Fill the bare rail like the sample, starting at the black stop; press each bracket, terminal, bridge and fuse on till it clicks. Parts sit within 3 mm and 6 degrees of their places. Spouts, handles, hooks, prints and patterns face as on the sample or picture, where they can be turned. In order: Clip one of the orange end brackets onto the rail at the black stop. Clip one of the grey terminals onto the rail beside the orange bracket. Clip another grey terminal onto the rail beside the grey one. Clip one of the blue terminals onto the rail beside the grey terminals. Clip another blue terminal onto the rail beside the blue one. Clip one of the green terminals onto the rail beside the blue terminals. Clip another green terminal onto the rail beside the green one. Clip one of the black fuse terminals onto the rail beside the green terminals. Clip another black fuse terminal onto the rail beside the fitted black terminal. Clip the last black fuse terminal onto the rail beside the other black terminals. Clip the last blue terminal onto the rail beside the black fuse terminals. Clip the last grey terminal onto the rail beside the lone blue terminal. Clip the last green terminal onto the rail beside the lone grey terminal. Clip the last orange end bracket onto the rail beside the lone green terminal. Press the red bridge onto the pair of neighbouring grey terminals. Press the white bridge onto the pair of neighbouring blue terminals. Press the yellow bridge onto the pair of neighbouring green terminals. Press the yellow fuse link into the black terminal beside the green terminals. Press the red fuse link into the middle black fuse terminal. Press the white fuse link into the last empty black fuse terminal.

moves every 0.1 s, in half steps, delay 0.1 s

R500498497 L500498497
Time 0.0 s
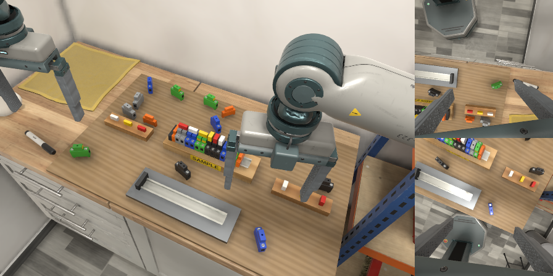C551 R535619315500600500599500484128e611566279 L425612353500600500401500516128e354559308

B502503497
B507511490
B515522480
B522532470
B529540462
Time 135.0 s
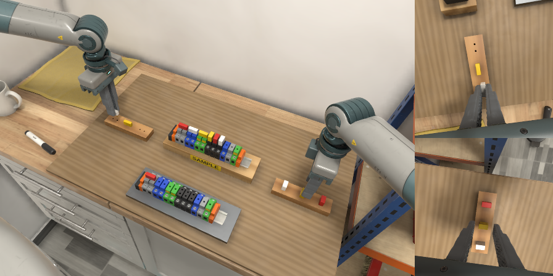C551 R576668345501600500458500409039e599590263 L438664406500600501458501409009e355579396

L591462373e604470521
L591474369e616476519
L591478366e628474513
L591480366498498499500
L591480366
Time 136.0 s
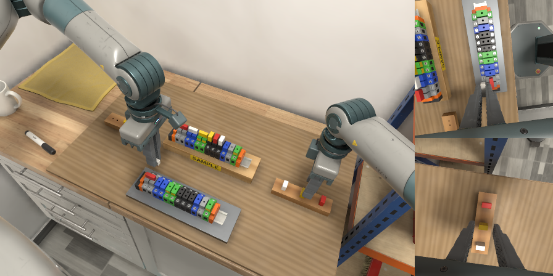C551 R577668345501600500458500409039e599591263 L477653351499600501458501409009e410566397

L506542482
L497528498
hold
hold
hold
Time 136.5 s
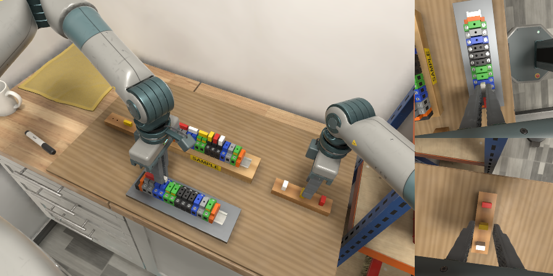C551 R577668345501600500458500409039e599591263 L480661346499600500458500409009e417571397

hold
hold
hold
L494500501
hold
hold
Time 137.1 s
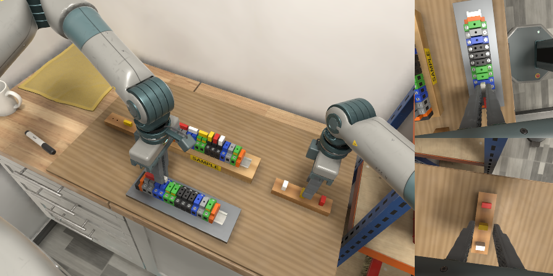C551 R577668345501600500458500409039e599591263 L480661346499600500458500409009e417571397

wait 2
L496502499
L494506501
L494510501
L496510499
L496512499
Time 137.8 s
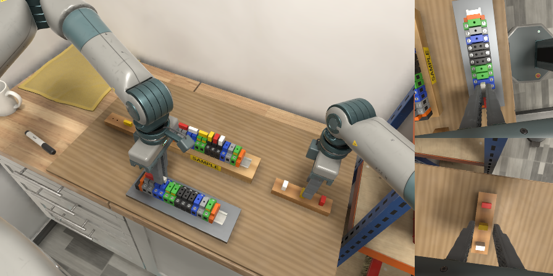C551 R577668345501600500458500409039e599591263 L480662346499600500458500409009e417572397

L497512498
L497514500
L497514500
L497512500
L496514499
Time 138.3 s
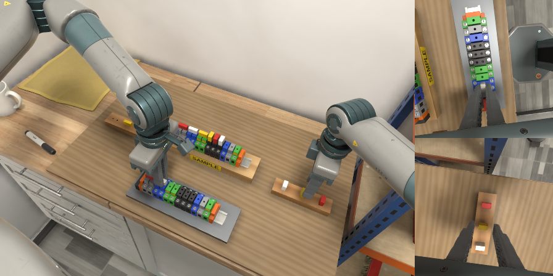C551 R577668345501600500458500409039e599591263 L480665346500600500458500409009e417575398

L497518500
L497522500
L497500500
hold
hold
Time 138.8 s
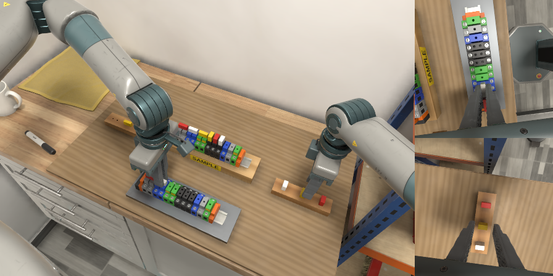C551 R577668345501600500458500409039e599591264 L480665346500600500458500409009e417575398

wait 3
L497498500
L497496500
hold
hold
L497498500500500500513
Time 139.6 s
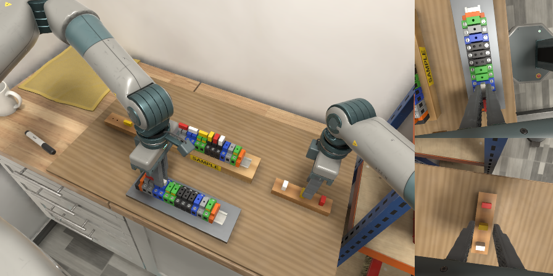C551 R577668345501600500458500409039e599591263 L480665346499600500458500409009e417575398

L497500500
L497498500
L496496499
L497482498
L496468502500500500506
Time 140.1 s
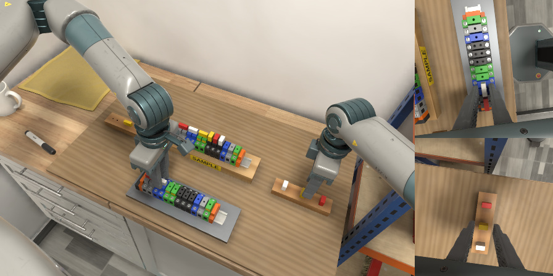C551 R577668345501600500458500409039e599591263 L480665346499600500458500409022e417575398

L487452520
L472444544
L451458578
L436478605e380494517
L425502623e372510514
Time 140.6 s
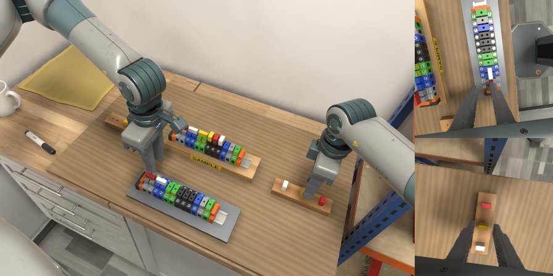C551 R577668345500600500458500409039e599591263 L475656355499600500458500409028e408570399

L423512629
L423516629
L424518628
L425522626
L425526623e414524491
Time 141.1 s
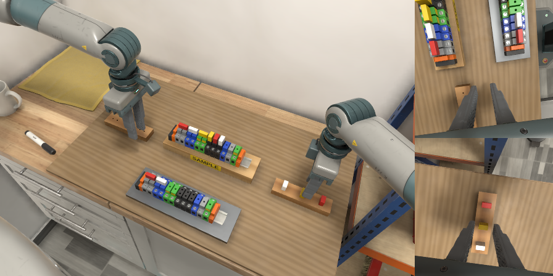C551 R577668345501600500458500409039e599591263 L458659384499600499458499409028e379574400

L431536611
L442542594
L461544561
L479538534
L492524514
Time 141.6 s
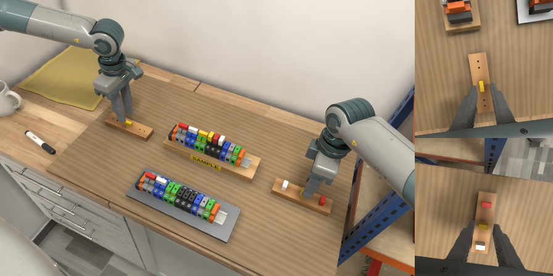C551 R577668345501600500458500409039e599591263 L446667405499600499458499409028e364580399

L498510503
hold
hold
hold
hold
L501498496
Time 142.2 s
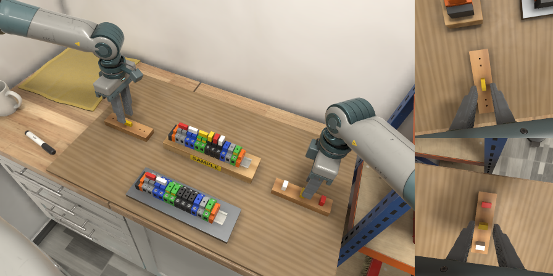C551 R577668345501600500458500409039e599591263 L445670406499600500458500409028e363582399

hold
L502498497
hold
hold
hold
L500512497500502500500
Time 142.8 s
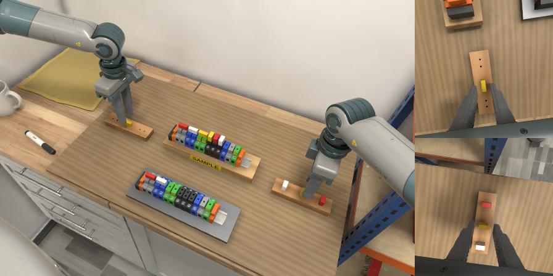C551 R577668345501600500458500409039e599591263 L446670405499600500458500409028e364582399

L500524497
L498534499
L498534499
L497524498
L498514499501500498472
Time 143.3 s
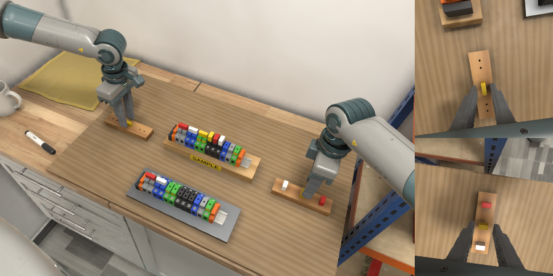C551 R577668345501600500458500409039e599591263 L446675405499600500457499410028e365584399

hold
hold
hold
L498496496
L498486496
L501470496e503480500
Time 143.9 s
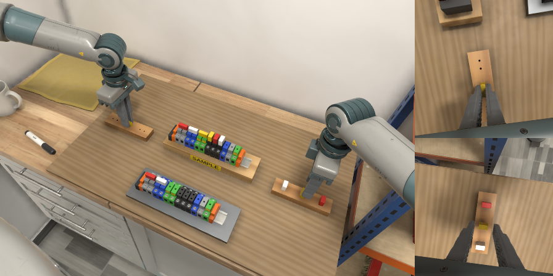C551 R577668345501600500458500409039e599591263 L446677405500600500457500410009e364585399

L512450481
L526436459
L548438426
L567444398499500502500
L577454381e597466511
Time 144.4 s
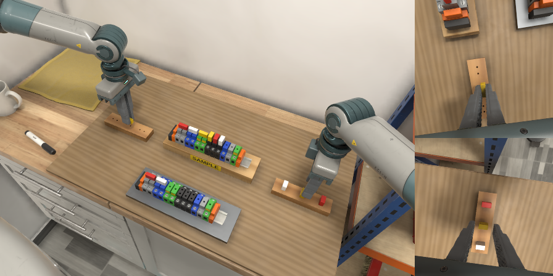C551 R577668345501600500458500409039e599590263 L450667399500600501458500409009e367580399

L581456373
L581458373
L581458373
L581460373498498499500e626466489
L581460373
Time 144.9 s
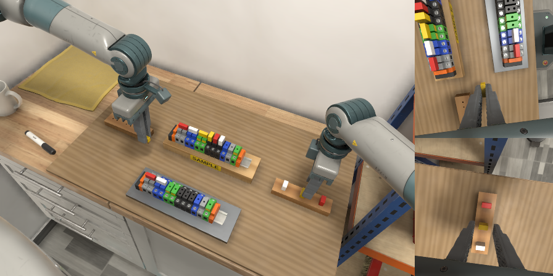C551 R577668345501600500458500409039e599590263 L468657373499600501458500409009e390572401

L582468371
L578480376
L559512402
L538542433
L514554468
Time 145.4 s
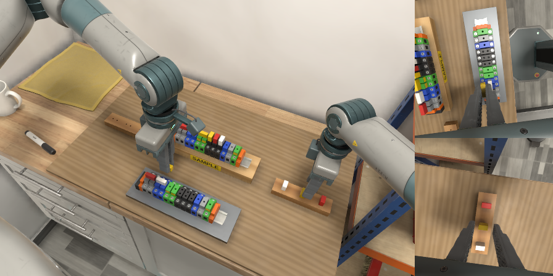C551 R577668345501600500458500409039e599591263 L486652346499600500458500409009e420566395

L501546488e517530500
L497528498
hold
hold
hold
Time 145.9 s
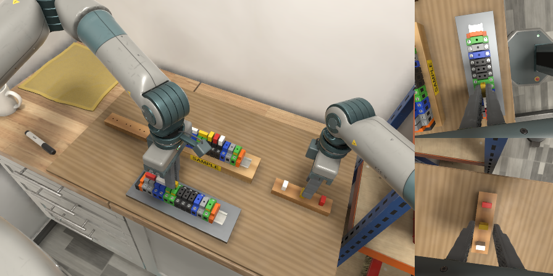C551 R577668345501600500458500409039e599591263 L488661342499600500458500409009e425572395

hold
hold
hold
L494498501
hold
L494498501
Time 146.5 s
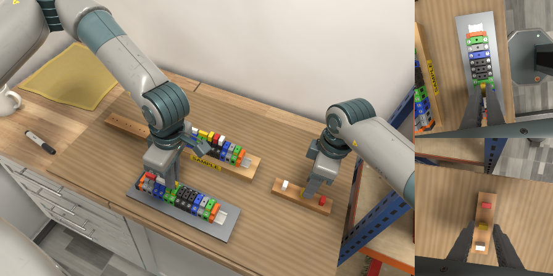C551 R577668345501600500458500409039e599591263 L488661342499600500458500409009e425572395

hold
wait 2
L498502499
L498506499
L497510500
L497510500
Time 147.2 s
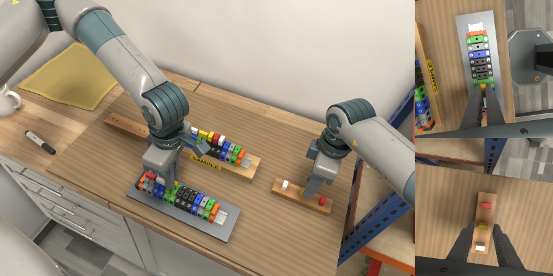C551 R577668345501600500458500409039e599591263 L487661342499600500458500409009e425572395

L497512500
L497512498
L497512498
L498512499
L497512500
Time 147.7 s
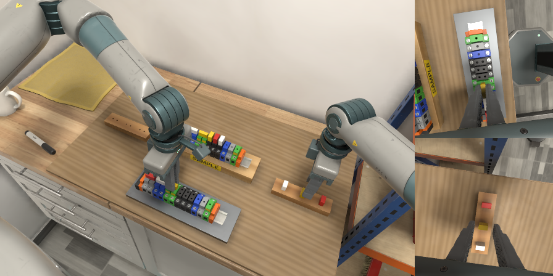C551 R577668345501600500458500409039e599591263 L487664342499600500458500409009e425574395

L497514500
L496516499
L497520500
L497524500
L499500502500500500500
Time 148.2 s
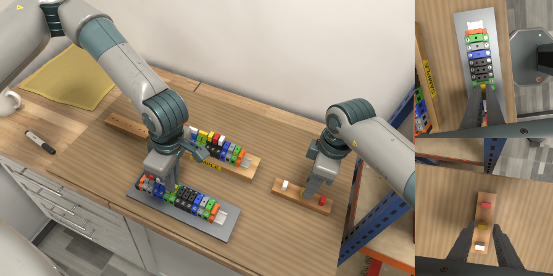C551 R577668345501600500458500409039e599591263 L487665342500600500458500409009e425575395

L497500500
hold
hold
hold
hold
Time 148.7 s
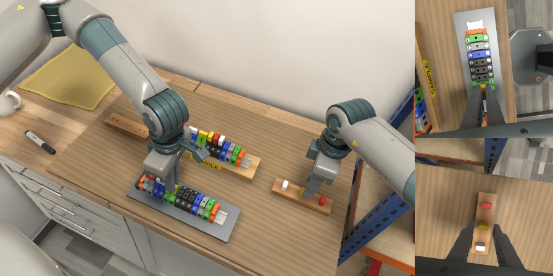C551 R577668345501600500458500409039e599591263 L487665342499600500458500409009e425575395

L497498500
L497496500
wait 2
R494514501 L497498500500500500513
R494530501500498500500
R494540501
R496538499 L498496499
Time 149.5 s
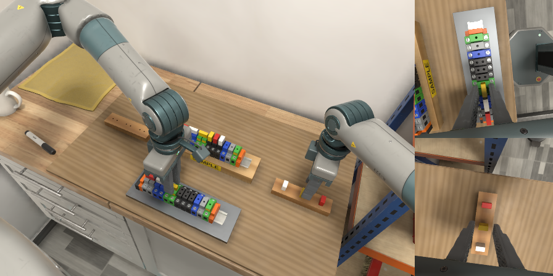C551 R577670345501600500458500409039e599592264 L487665343499600500458500409022e425575395

R496528499 L498482499
R497514500501500498461 L494464501500500500540
L478444519500500500540
L460430543500500500538
R496498499500500500500 L435426573
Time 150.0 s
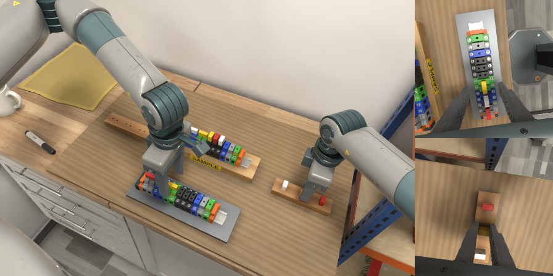C551 R577676346501600500459500409021e598594264 L487660344499600500458500409062e423572395

R496496499 L418428596e364462521
R496486499 L405434609e348470516
R496470499 L403436609e350476507
R490446497 L407444603e362490501
R475430496 L417454593e381496495
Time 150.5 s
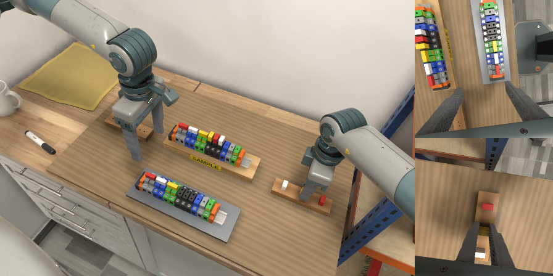C551 R576675346501600500459500409021e599594264 L470645364500600500458500409090e394564399

R439430494 L437476570
R399442491 L458496546
R372456491 L478506523
R358468488e482478557
R355474486
